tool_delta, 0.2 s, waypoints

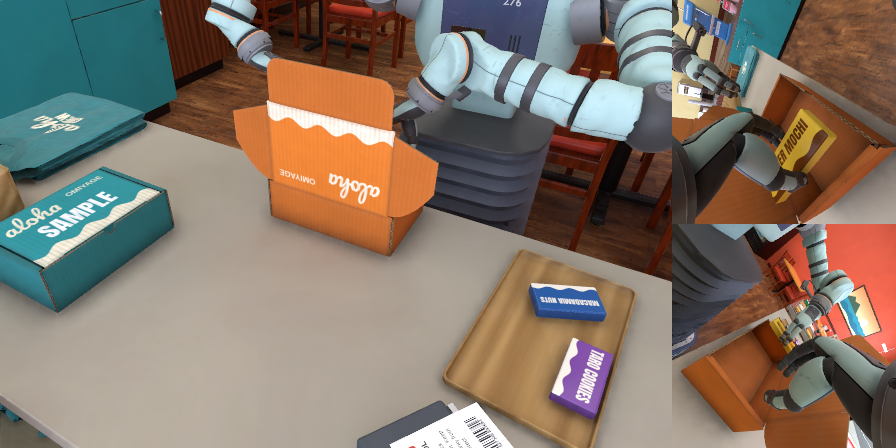R -78 399 864, 6 96 -26, 90 -17 -40, 30, tips 12 18 104, 17 61 105, 3 61 105. L 100 443 772, -5 94 -34, 89 -11 -44, 46, tips 13 -10 105, 18 -69 105, 3 -69 105. Base. Camera 1373, 1 60 80, 100 -1 0

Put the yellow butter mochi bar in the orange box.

R501500500500500500500t500500500i500499500m500500500 L497438497501500500485t500483498i500512499m500507499 B500500500
